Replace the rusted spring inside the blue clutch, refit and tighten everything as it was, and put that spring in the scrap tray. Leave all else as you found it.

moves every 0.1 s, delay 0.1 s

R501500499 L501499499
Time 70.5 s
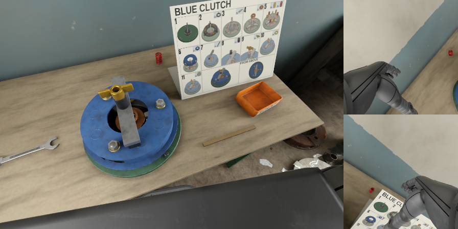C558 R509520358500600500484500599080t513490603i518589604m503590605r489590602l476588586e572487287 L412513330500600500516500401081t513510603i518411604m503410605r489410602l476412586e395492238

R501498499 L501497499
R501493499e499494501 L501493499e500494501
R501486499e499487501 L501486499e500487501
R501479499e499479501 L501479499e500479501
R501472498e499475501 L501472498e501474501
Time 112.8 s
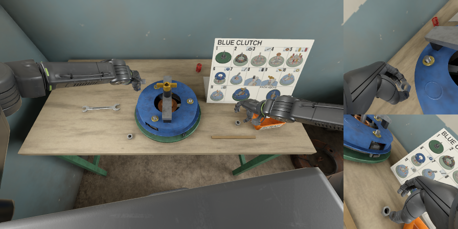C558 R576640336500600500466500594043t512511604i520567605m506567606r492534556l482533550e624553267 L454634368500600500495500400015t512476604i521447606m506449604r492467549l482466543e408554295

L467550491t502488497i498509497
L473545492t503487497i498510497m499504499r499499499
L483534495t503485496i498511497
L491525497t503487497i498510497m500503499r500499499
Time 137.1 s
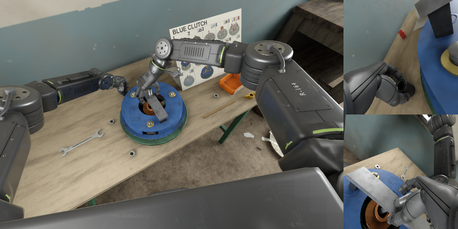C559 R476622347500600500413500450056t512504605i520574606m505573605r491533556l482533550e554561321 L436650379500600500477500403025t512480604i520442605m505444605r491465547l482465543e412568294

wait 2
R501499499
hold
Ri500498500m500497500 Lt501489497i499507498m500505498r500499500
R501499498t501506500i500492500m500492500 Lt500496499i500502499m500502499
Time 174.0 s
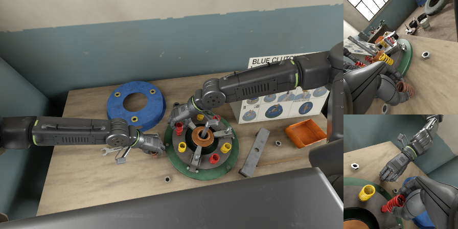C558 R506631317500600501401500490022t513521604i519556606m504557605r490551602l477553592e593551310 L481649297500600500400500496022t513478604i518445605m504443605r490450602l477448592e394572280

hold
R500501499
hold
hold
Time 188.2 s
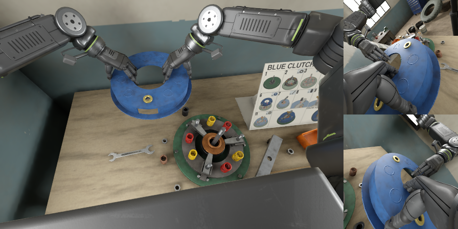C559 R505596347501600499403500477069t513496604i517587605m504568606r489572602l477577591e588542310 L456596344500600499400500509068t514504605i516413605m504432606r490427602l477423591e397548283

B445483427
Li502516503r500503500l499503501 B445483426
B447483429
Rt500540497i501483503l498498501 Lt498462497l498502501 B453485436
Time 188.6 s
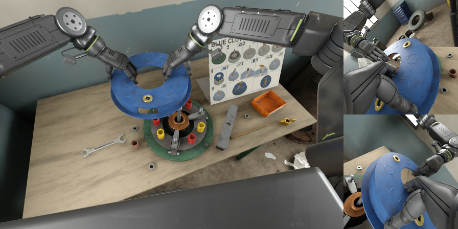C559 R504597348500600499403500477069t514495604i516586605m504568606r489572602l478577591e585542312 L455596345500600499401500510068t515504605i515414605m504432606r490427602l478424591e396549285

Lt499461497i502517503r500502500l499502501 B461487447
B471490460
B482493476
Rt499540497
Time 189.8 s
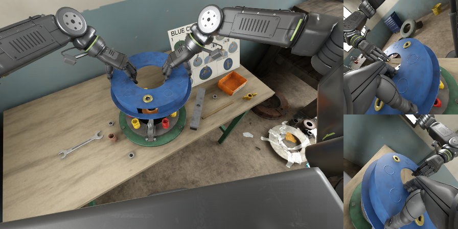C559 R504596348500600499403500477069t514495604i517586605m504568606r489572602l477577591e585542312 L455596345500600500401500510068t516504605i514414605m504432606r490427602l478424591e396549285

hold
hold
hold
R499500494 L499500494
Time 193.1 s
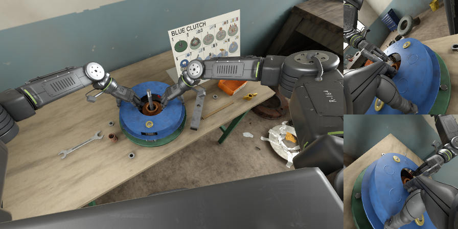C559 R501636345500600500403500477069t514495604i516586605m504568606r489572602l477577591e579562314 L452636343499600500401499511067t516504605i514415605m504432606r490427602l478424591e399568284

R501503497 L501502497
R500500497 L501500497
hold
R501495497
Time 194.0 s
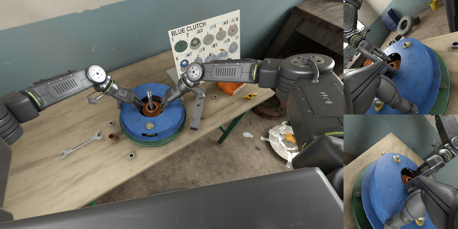C559 R501639346500600500403500477070t514494604i516586605m504568606r489572602l478577591e578565314 L452639343500600501401500511069t516505604i514415605m504432606r490427602l478424591e400570285

R501498498t500499501i500502500m500502500r500502500l499502499 L500497498t500500501i500499500m500498500r500497500l500498499
R501494498t500500501m500502500r500503500l500503499 L500494498t500500501i500499500m500498500r500496500l500497499
R501488498t500499500m500502500r500504500 L500488498t500500501m500497500r500496500l500497499e499492503
R501480498t500498499i501501500m500512499r500510500l499509496e502488502 L500481498t499502499i501499500m500487499r500488500l499490496
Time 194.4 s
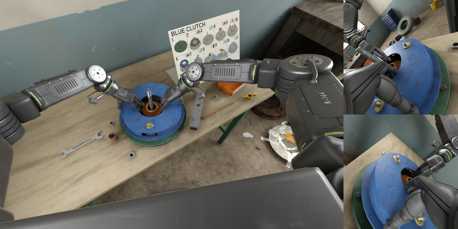C559 R500638346500600500403500477076t514491604i516588604m503572606r489575602l477579590e578564315 L452638343500600500401500511076t516509604i514413605m503428606r490424603l478422590e400569285

R502474499501501500500m500517498r500512500 L499474499500499500500t497502499i502498499m500482498r500487500l499492496
R511471501501505501500i501501500m500518497l499506497 L497472503500493500500i503498499m500482497
R521474503500510500500t499500500m500509499r500506500 L495475508500486500500m500492500l499496498
R533483506500516500500i501500500m500501500r500504500 L494482514500480500500m500500501
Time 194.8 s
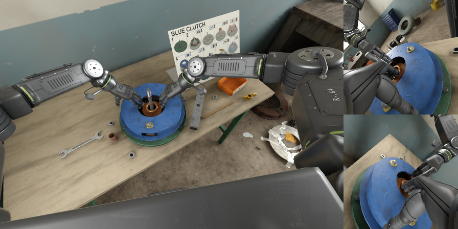C558 R502630347500600501402500480080t514489603i517589604m503592604r489587602l476587586e583558314 L452631344500600501400500507081t513510603i516414605m503408604r490411603l477415587e397564285

R541493507499519500500m500497501 L494489515500477500500i501496499m500503501
R545504508500521501500e532494482 L492494516500477500500
R545511508500521501500 L492496515501476500500
R542518507500520500500 L492496515501476500500
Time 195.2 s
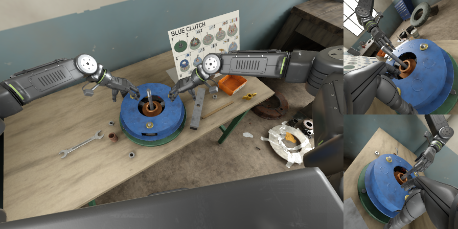C558 R515629350500600501400500502080t513490603i518589604m503590605r489590602l476588586e594555308 L449627350499600500402499481081t513511603i517412604m503410605r490410603l477412586e395563283

R537522506500517500500 L492497515501476500500e498491501
R529522504500514500500 L492498516500477499500
R521520503500510500500 L492500516500476499500
R512513502500506499500 L492503516500476500500
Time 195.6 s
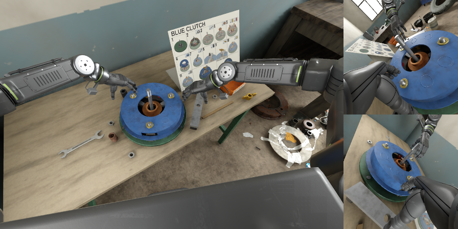C558 R527636352499600500402499522080t513490603i518589604m503590605r489590602l476588586e599558304 L446626356500600500411500454081t513511603i518411604m503410605r490410603l477412586e394560283

R505506500 L492505516501476500500
L492507515501477500500
L492508515501477500500
L492509515501476500500
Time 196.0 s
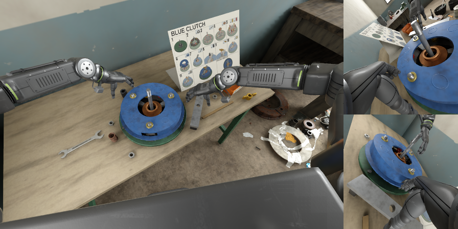C558 R530638353500600500403500526080t513490603i518589604m503590605r489590602l476588586e599558304 L444628361500600500428500431081t513511603i518411604m503410605r490410603l477412586e395558284

L492510515500476500500e511492511
L492511515500476500500
R500499499 L492511516500476500500
L493511516501476500500
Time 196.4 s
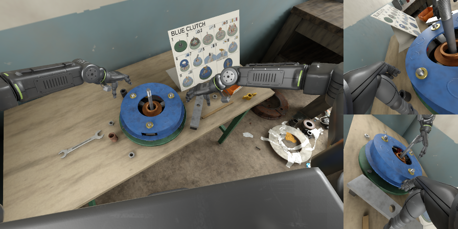C558 R530638353500600500403500525080t513490603i518589604m503590605r489590602l476588586e599558304 L441632367500600500450500414081t513511603i518411604m503410605r490410603l477412586e399556288

L493511515501476500500
L492512515501476500500
L492512515500476500500
L492512515500476500500
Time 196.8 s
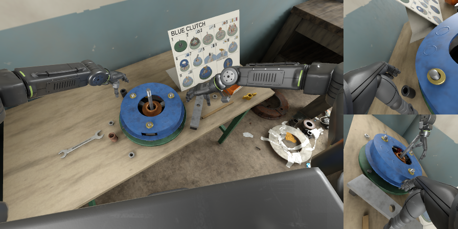C558 R530638353500600500403500525080t513490603i518589604m503590605r489590602l476588586e599558304 L438636373500600500476500403081t513511603i518411604m503410605r490410603l477412586e403557291

L493511514501478500500
L495508509501484500500
hold
hold
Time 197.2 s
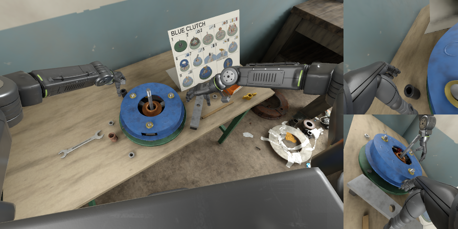C559 R530638352500600500403500525080t513490603i518589604m503590605r489590602l476588586e599558303 L436640377500600500499500400081t513511603i518411604m503410605r490410603l477412586e407560293

hold
hold
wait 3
Li501500500r500507501l500501501
Li502500500m501500500r500530497l501517506
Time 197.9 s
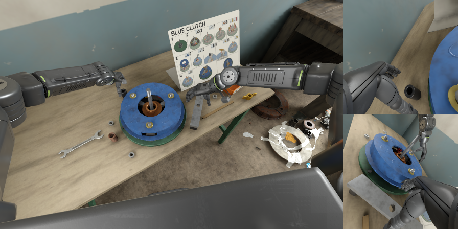C558 R530638353500600500403500525080t513490603i518589604m503590605r489590602l476588586e599558304 L436640378500600501500501400081t513511603i518411604m503410605r490412603l477412586e407561293

Lm502500500r501552476l504543499
L500499499r502544458l506552476
Lr501522459l504534460
hold
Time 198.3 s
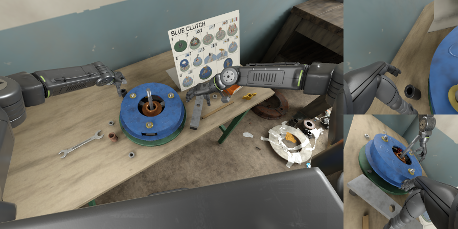C558 R530638353500600500403500525080t513490603i518589604m503590605r489590602l476588586e599558304 L436640378500600501500501400081t513511603i519413605m505410605r491466564l482468566e408561293

Ll500499487
Ll501500497
Lr500500499l500500498
Rr500494501
Ri501500500m501500500r500472498l501485505
Ri502500500m502500500r501448478l504459501 Ll500500499
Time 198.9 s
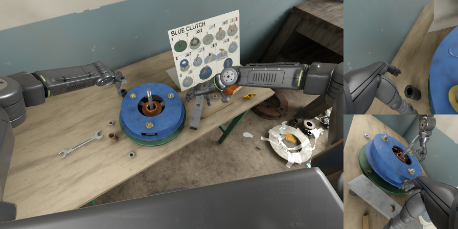C558 R530638353500600500403500525080t513490603i518589604m503590605r489586603l476587586e599558304 L436640378500600501500501400081t513511603i519412605m505410605r491466556l482467551e408561293

Rr502454460l506448479
Rr500476459l504464462
Rr501494478l502486468
Rr500499491
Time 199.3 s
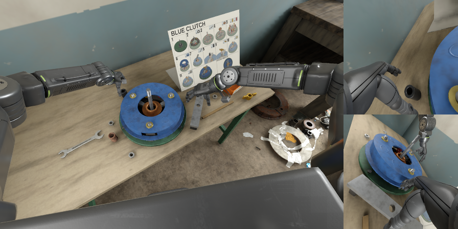C558 R530638353500600500403500525080t513490603i520589604m505590605r491534561l482532561e599558304 L436640378500600501500501400081t513511603i519412605m505410605r491466556l482467550e408561293

Rr500500496l500501494
R500500499t500507501i500494501m500497500l500501496 Lt499492502i501503501m500503500
R502506500t500513501i500489501m500491500 Lt499486502i501509501m500509500
R504514501t500515501i500486501m500488500 Lt500484501i500511500m500512500
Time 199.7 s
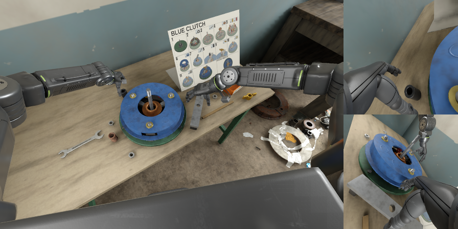C558 R530638353500600500403500525080t513494604i520585605m505588605r491534556l482533551e599558304 L436640378500600501500501400081t513507604i520415606m505412605r491466556l482467550e408561293

R504519500t500513500i500488500m500488500 Lt500489500m500512500
R503521499t500513500i500489500m500488500 Lt500498499i500504498m500511500
R501516499t500514500i500489500m500488500 Lt500497500m500505500
R500510499t500514500i500489500m500488500 Lt500498500i500504500m500504500
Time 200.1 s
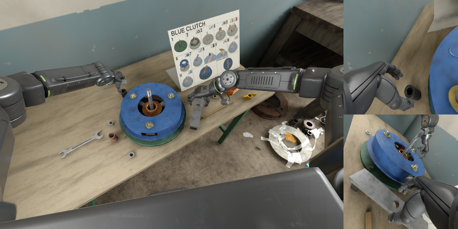C558 R531645353500600500403500525047t513511605i520569606m505572605r491534556l482533550e598562304 L436640378500600501500501400056t513494604i520425605m505427605r491466556l482467550e408561293

Rt500511500i500488500m500488500 Lt500490500i500503500r500500499l501500499
R499501499t500498500i500494500m500488500 Lt500499500i500502500l501500500
Rt500505499i500495499m500497500 Li500502500
Rt501520494i499490497m500494497r500500498l501500498
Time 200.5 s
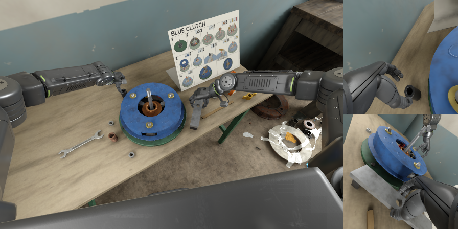C558 R531646353500600501403500526035t513514605i520561606m505561606r491534556l482533550e598563304 L436640378500600501500501400048t513489605i520428605m505429605r491466555l482467550e408561294

Rt503534489i498486496m500490495 Li500501500
Rt504537486i498483495m499487494r500500497l501500498
R499498498i498481495m499485495l501500498
R499495498r500500498
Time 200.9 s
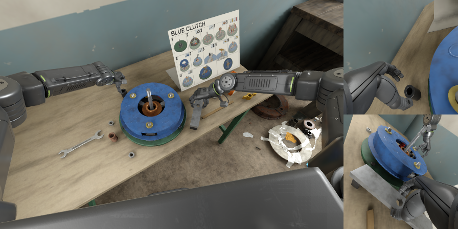C558 R531646353500600500403500526032t513517604i520561605m505562605r491534553l482533548e598563304 L436640378500600501500501400049t513492605i520429605m505429605r491466555l482467550e407561294

R499491499r500500498l500500498e500493501
R498485499r500500498l500500498e500490502
R490472498501497500500e499485504
R479458496501493500500i498480494m500484494r500500498l500500498e497482506
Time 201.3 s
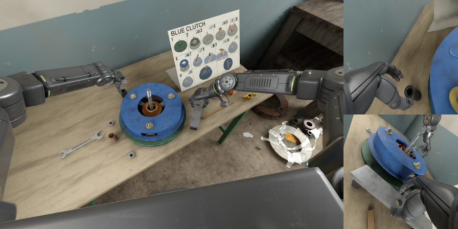C559 R531645352500600500403500525032t513517605i520562606m505562606r492533551l482533546e598561303 L436641377500600500500500400049t513492605i520429605m505429605r491466555l482467550e407561293

R466448494500487500500e490480511
R456440494500483500500e481481517
R450441493500479500500r500501498l500501499e473482521
R446444493500478501500e467484523
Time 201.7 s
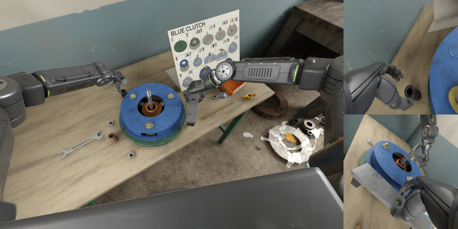C559 R520629351500600500401500511032t513517605i520562606m506562606r492533549l482533544e594554308 L436640377500600500500500400049t513492605i520429605m505429605r491466555l482467550e407561293

R446447492500478501500e463485523
R445449492500478501500e459484523
R445450492501478500500e455485522
R444455491500477500500e450490520
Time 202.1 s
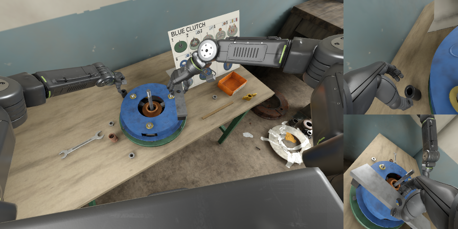C559 R502613349500600500401500484032t513517605i520562606m506562606r492534548l482534543e581549315 L436641377500600500500500400049t513492605i520429605m505429605r491466555l482467550e408561293

R445469491500477500500e446497518
R447484491500478501500r500501499l500501499e442503516
R455495493500482501500e446507512
R464497494500486501500e456504507
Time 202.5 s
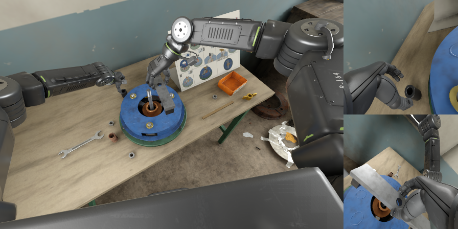C559 R483604347500600500409500459032t513517605i520562606m506562606r492535547l481535543e564549320 L436640377500600500500500400049t513492605i520429605m505429605r491466555l482467550e408560293

R479498495501491500500e471503504
R491497496
hold
hold
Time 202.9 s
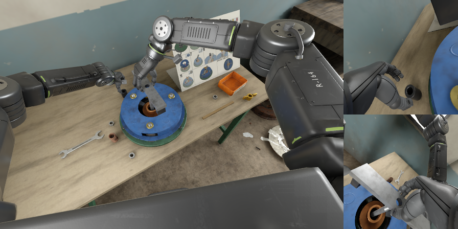C559 R476605346500600500414500449032t513517605i520562606m506562606r492535547l481535543e557549321 L436640377500600500500500400049t513492605i520429605m505429605r491466555l482467550e408560293

hold
hold
hold
hold
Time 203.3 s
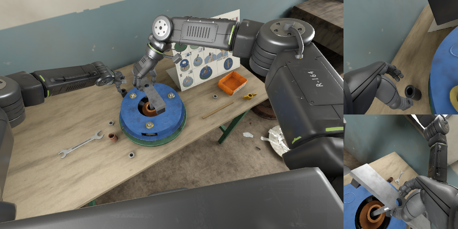C559 R476604346500600500414500449032t513517605i520562606m506562606r492535547l481535543e557549321 L436640377500600500500500400049t513492605i520429605m505429605r491466555l482467550e408560293

L501498496
hold
hold
hold
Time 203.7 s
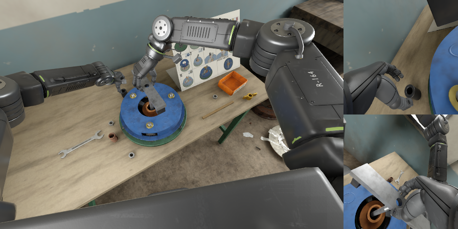C559 R476604346500600500414500449032t513517605i520562606m506562606r492535547l481535543e557549321 L436640377500600500500500400049t513492605i520429605m505429605r491466555l482467550e407560293

R501497498501501501500
R502499499
R502503498501501501500
R502507498
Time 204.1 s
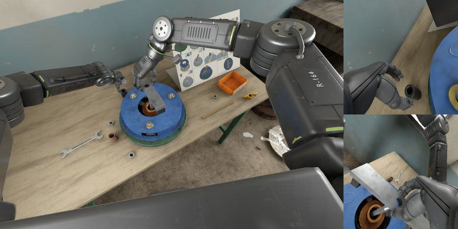C559 R476605346499600501413500450032t513517605i520562606m506562606r492535547l481535543e558550321 L436640377500600500500500400049t513492605i520429605m505429605r491466555l482467550e407560293

R501511498
R501515499
R501524498
R501531498e494520498
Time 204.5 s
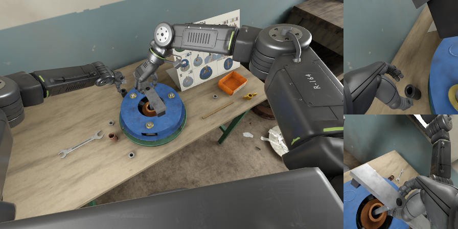C559 R476611346499600501413499450032t513517605i520562606m506562606r492535547l481535543e557554321 L436640377500600500500500400049t513492605i520429605m505429605r491466555l482467550e407560293

R501531498e493520498
R501525498e494515498
R501516498e494510499
R500509498e495506499
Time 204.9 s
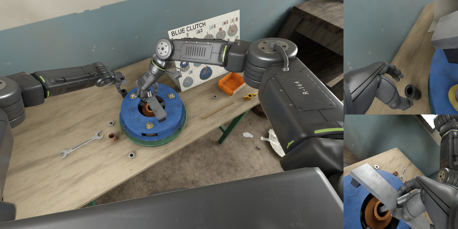C559 R476623346499600501413499450032t513517605i520562606m506562606r492535547l481535543e556560320 L436641377500600500500500400049t513492605i520429605m505429605r491466555l482467550e408560293

Re495504500
hold
hold
hold
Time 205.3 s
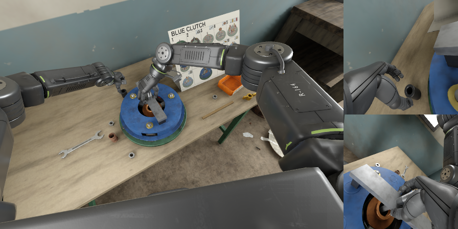C559 R476624347499600501413499450032t513517605i520561606m506562605r492535547l481535543e555561320 L436640377500600501500501400049t513492605i520429605m505429605r491466555l482467550e407560293

R500501498t503527491i498485496m499488495r500501500 L499509499t500497500i500503500m500503500
R500499498t501509498i500495499m500496499 L498518499499500500500t500495500i500505500m500505500
R500496498t500499500i500501500m500501500r500499500 L498526499i500505500m500505500
R501492498i500502500m500502500r500499500 L499527498t500496500i500505500m500505500
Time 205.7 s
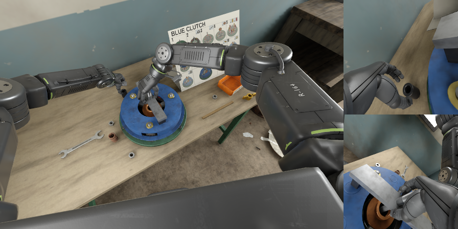C559 R476624347499600501413499450034t513515605i520562606m506562605r492535547l481535543e555561321 L435645377500600500500500400041t513488605i520434605m505434605r491466555l482467550e410564294

R501487498t500499500i500502500m500502500e501491501 L500520498t500496500i500505500m500505500
R502481498500501500500i500503500m500503500 L501512498t500496500i500505500m500505500
R506469500500502500500t500495499i500505500m500505500r500500501l500500501 L501505498t500496500i500505500m500505500
R512459502500505500500t500492500i500508500m500509500r500499503 Lt500496500i500505500m500505500
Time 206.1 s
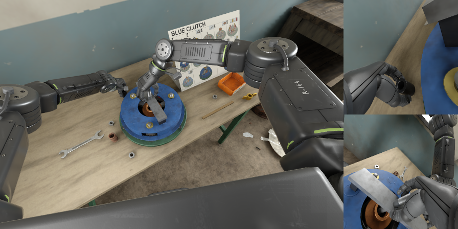C559 R477619347499600501413499451040t513513604i520565606m506566605r492535547l481535543e557557321 L435651377500600499500499400031t513483605i520439605m505440605r491466555l482467550e412568294

R525456505500510500500t500494500i500505500m500506500r500501504l500499503e530474498 Lt500496500i501500500m500505500
R538463507500515500500t500498500m500502500r500499505l501498505e542475494 Lt499500500i500499500m500505500e504499503
R550481509500520500500e550484489 Lt500495499i500503499m500502499
R557499511499522500500r500500502l500500502e552494485 Lt501489498i499507499m500504498r500500498l500500498
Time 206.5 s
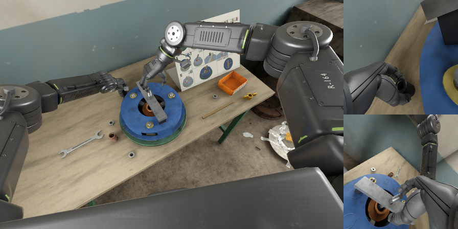C558 R487606349499600502406500465050t513508604i520570606m506571605r492534553l482533547e570549319 L435651377500600499500499400028t513483605i520441605m505443606r491466555l482467550e412567294

R560513511499524500500r500500502l500500501e551500482 L501497498t501490498i499505499m500502498
R560518512499524500500l500500501e547503480 L501494498t501490498m500503498r500500497l501500498
R560520511500524500500r500500502e543504479 L500490498t501490498i499505499m500504499l501500498
R560520511500524500500l500500501e541504477 L501485498t501490498i500507499m500505499r500500498
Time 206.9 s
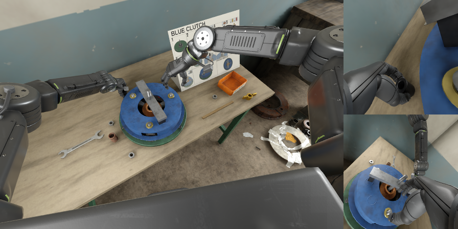C559 R507611354499600501400499493050t513508604i520570606m506571605r492534555l482533549e587549312 L435650377500600499500499400026t513481604i520442605m505443605r491466552l483467548e411567294

R560520511500524500500l501500501e537503477 L505475494r500500498l500500498
R560519511500524500500 L511463490500501500500r500500498l500500498
R559519512500524500500 L516452486500502500500t501488497m500505498r500500498
R559519511500524499500 L520446483500503499500t501486497i499507498m500506498r500500498l500499498e484465495
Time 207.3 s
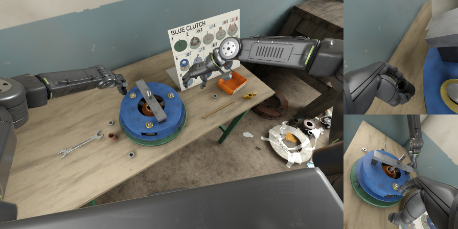C559 R528617358499600502402498521050t513508604i520570606m506571605r492534555l482533550e600549304 L438639375500600500499500400025t513481604i521442606m505443605r492467550l482467545e406559293

R559520511500524499500 L523444480500504499500t501485496i498508498m500507498r500499498e486465495
R559519512500524499500 L526444479500504500500e488465494
R560520511500524500500 L529447476499505500500r500499499l500499499e492468495
R560519512500524500500 L532450474499505500500r500499499e495471496
